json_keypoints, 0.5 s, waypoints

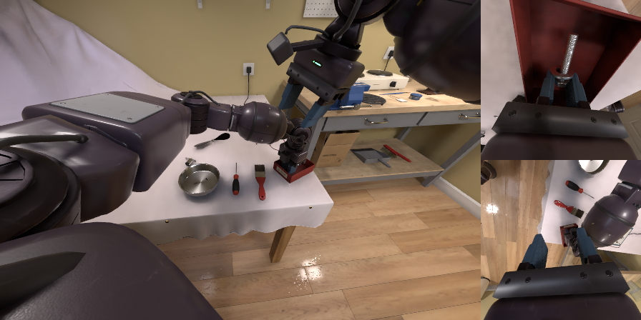R 581 153 340, -6 27 -96, 28 93 24, 52. L 764 196 23, 1 -1 -100, -34 -94 1, 22. Camera 272 53 473, 59 47 -65, 63 -78 0
{"right": {"points": [588.4, 120.2, 454.8, 571.0, 119.2, 330.7, 591.6, 186.1, 348.3]}, "left": {"points": [763.6, 197.4, 143.1, 757.1, 175.8, 23.4, 771.4, 215.6, 22.9]}}

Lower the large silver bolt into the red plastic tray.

{"right": {"points": [588.5, 120.1, 454.6, 571.1, 119.2, 330.5, 591.7, 186.1, 348.1]}, "left": {"points": [763.6, 197.8, 142.9, 753.8, 166.8, 23.3, 774.9, 225.4, 22.6]}}
